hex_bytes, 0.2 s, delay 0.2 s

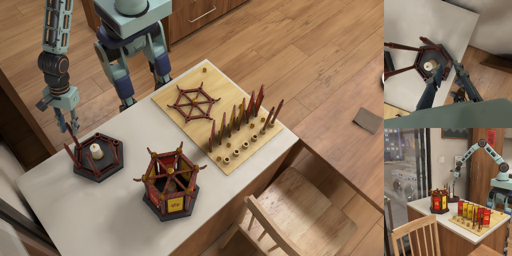R -402 1015 611, -6 97 -23, -97 0 24, 34. Base. Camera 1190, 4 85 52, 100 -4 0

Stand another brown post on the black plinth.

8468016E5800800800C15800800800
